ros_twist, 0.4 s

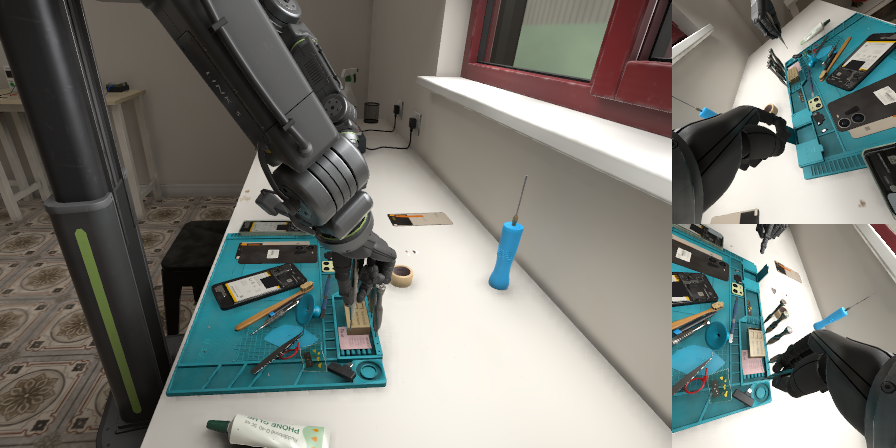R 322 -487 873, -8 -9 -99, 79 60 -12, 3, tips 12 32 104, 20 47 105, 6 48 105, -9 34 51, -18 34 47. L 420 -120 842, -6 0 -100, -13 99 1, 0, tips 28 -65 79, 24 -89 104, 5 -33 54, -8 -32 49, -18 -31 46. Base. Camera 189 -866 1180, 25 86 -45, 96 -26 2

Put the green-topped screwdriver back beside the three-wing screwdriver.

right_twist: {linear: {x: 0.063, y: 0.000, z: -0.068}, angular: {x: 0.01, y: 0.01, z: -1.06}}
right_gripper: {position: 0.000}
right_thumb: {thumb_x: 0.000, thumb_y: 0.000, thumb_z: 0.000}
right_index: {index_x: 0.000, index_y: 0.000, index_z: 0.000}
right_middle: {middle_x: 0.000, middle_y: 0.000, middle_z: 0.000}
right_ring: {ring_x: 0.000, ring_y: 0.000, ring_z: 0.000}
right_little: {little_x: 0.000, little_y: 0.000, little_z: 0.000}
left_twist: {linear: {x: 0.000, y: 0.000, z: 0.000}, angular: {x: 0.00, y: 0.00, z: 0.00}}
left_gripper: {position: 0.000}
left_thumb: {thumb_x: 0.000, thumb_y: 0.000, thumb_z: 0.000}
left_index: {index_x: 0.000, index_y: 0.000, index_z: 0.000}
left_middle: {middle_x: 0.000, middle_y: 0.000, middle_z: 0.000}
left_ring: {ring_x: 0.000, ring_y: 0.000, ring_z: 0.000}
left_little: {little_x: 0.000, little_y: 0.000, little_z: 0.000}
cmd_vel: {linear: {x: 0.000, y: 0.000}, angular: {z: 0.000}}
